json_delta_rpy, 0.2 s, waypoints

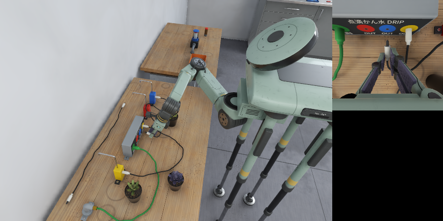R 628 92 53, 39 0 -92, 0 -100 0, 12. Base. Camera 395 865 975, 15 -72 -68, -97 -22 2

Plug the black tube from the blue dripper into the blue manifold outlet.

{"arm": {"position": {"x": 6.8, "y": -0.3, "z": 1.4}, "rotation": {"roll": 1.6, "pitch": 8.3, "yaw": -0.2}, "grip": 0.00}, "base": {"forward": 0.2, "left": 0.0, "turn_left": 0.0}}
